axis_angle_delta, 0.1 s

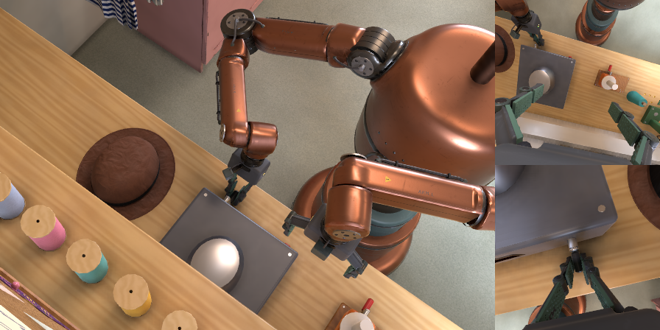R 455 -356 25, 34 -1 -94, -1 -100 0, 17. L 577 -82 431, 0 0 -100, 0 100 0, 138. Camera 969 -114 1650, -35 -15 -92, -58 81 9

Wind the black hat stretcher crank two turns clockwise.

right position: -0.1 3.0 1.9; rotation: 0.64 -0.63 0.45 0.5; gripper: 1.6
left position: 0.0 0.0 0.0; rotation: -0.87 0.30 -0.39 0.1
